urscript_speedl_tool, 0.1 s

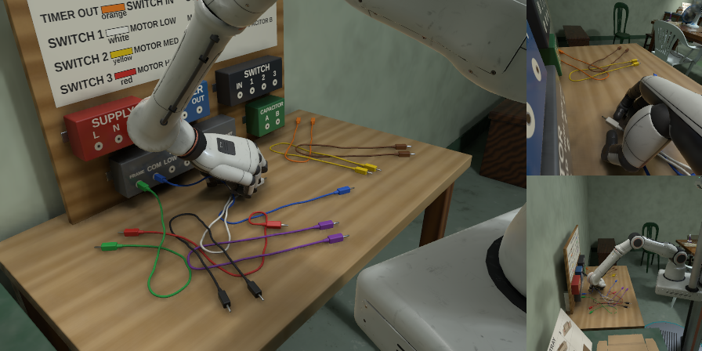R -82 496 881, -5 88 48, 99 -1 13, 10, tips 25 44 155, 25 88 156, 9 62 105, -14 57 93, -30 55 85. Base. Camera 497, -2 48 88, 100 4 0

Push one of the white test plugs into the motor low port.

speedl(in_tool([0.000, 0.000, 0.000, 0.00, 0.00, 0.00]), a=5)
rq_move(236)
set_thumb([0.000, 0.000, 0.000])
set_index([0.000, 0.000, 0.000])
set_middle([0.000, 0.000, 0.000])
set_ring([0.000, 0.000, 0.000])
set_little([0.000, 0.000, 0.000])
set_base([0.000, 0.000, 0.00])
